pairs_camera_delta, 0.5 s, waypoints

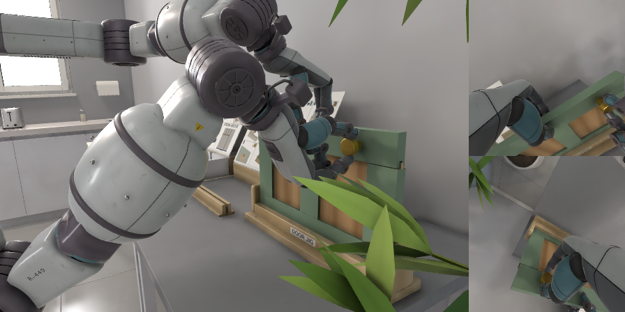R 184 -13 513, 87 -14 47, -6 92 38, 12, tips 21 36 153, 23 80 154, 9 56 78. L 156 -56 645, 8 98 19, -88 16 -45, 14, tips 22 -40 153, 29 -74 154, 6 -74 154. Base. Camera 342, -4 -98 -21

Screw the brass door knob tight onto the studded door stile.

R: position x=+2 y=+0 z=-2 rotation rx=+6.2 ry=-1.1 rz=+3.8 grip=+3 thumb thumb_x=+0 thumb_y=-2 thumb_z=+0 index index_x=+0 index_y=+1 index_z=+0 middle middle_x=+0 middle_y=+0 middle_z=+0 | L: position x=-1 y=-1 z=-1 grip=-14 thumb thumb_x=+2 thumb_y=-21 thumb_z=-7 index index_x=+0 index_y=+19 index_z=-8 middle middle_x=+0 middle_y=+6 middle_z=-3 | base forward=+0 left=+0 turn_left=+0.0
